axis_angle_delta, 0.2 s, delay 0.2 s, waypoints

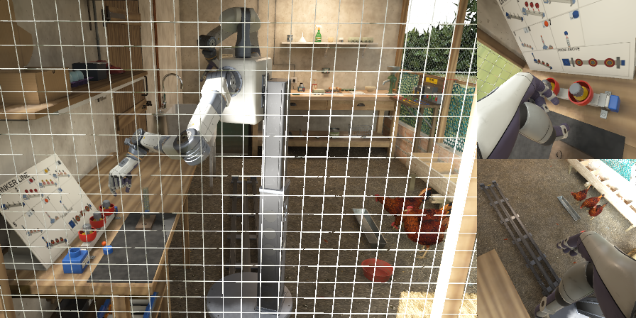R 299 -251 1350, 38 -8 -92, -61 -77 -18, 96, tips 15 -12 123, 21 106 124, 4 106 125, -13 107 122, -28 104 102. L 407 449 989, 1 0 -100, -48 -88 0, 21, tips 15 -21 124, 15 -72 125, 6 -43 74, -10 -40 66, -21 -39 60. Base. Camera -456 1618 1571, 29 -91 -31, -95 -31 1

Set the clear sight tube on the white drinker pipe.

right position: 0.1 0.0 0.0; rotation: -0.42 -0.89 0.17 0.8
left position: -6.0 -2.7 4.4; rotation: 0.00 0.03 1.00 15.4; gripper: 2.1; thumb: 0.0 0.0 0.0; index: 0.0 0.1 0.0; middle: 0.0 0.0 0.0; ring: 0.0 0.0 -0.1; little: 0.1 0.0 -0.1
base: 0.0 0.0 0.0
